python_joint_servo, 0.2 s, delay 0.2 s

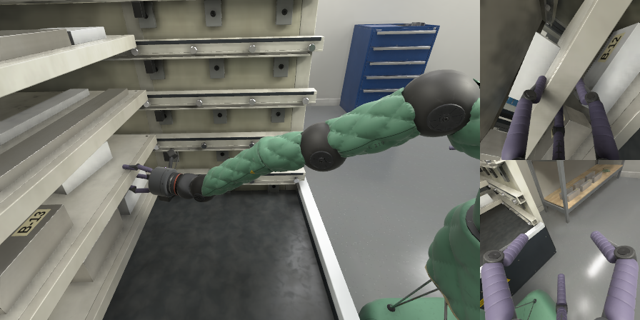R joints 8 7 42 122 125 46 -27, 461 -30 33, 60 69 -40, 80 -50 33, 102. L joints 71 48 46 16 4 -39 141, 311 1005 -26, 27 96 0, 83 -23 -50, 52. Torso joints 38. Camera -311 659 402, 86 1 -52, 0 -100 -2
right.servo_j([0.138, 0.118, 0.726, 2.121, 2.179, 0.804, -0.479])
right.gripper.move(0.102)
left.servo_j([1.241, 0.836, 0.795, 0.278, 0.066, -0.680, 2.454])
left.gripper.move(0.052)
torso.move(0.038)

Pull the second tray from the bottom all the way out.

right.servo_j([0.144, 0.118, 0.725, 2.123, 2.172, 0.807, -0.477])
left.servo_j([1.224, 0.665, 0.970, 0.362, 0.081, -0.769, 2.440])
left.gripper.move(0.042)
